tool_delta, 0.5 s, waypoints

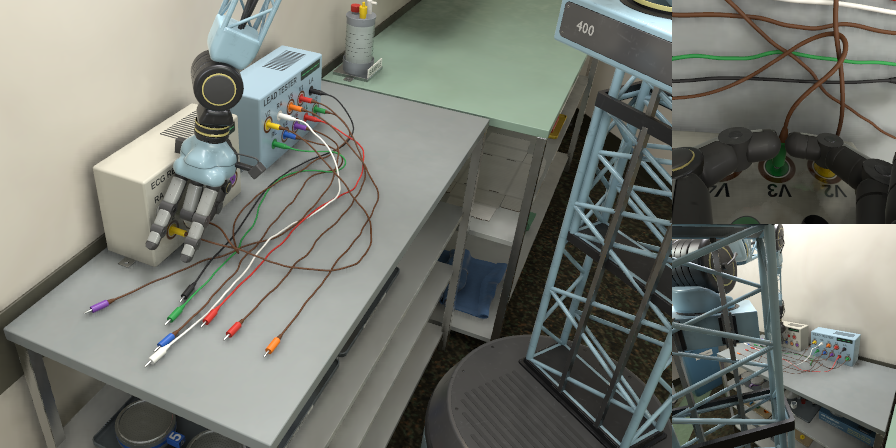R -216 742 1049, -14 99 -6, -33 -10 -94, 3, tips 0 -15 158, 30 115 166, 0 11 160, -30 124 157. Base. Camera 790, 2 57 82, 100 -4 0

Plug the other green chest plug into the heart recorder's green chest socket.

R484498498500495500497t500510494i500505495m500484490r500502499 B500500500
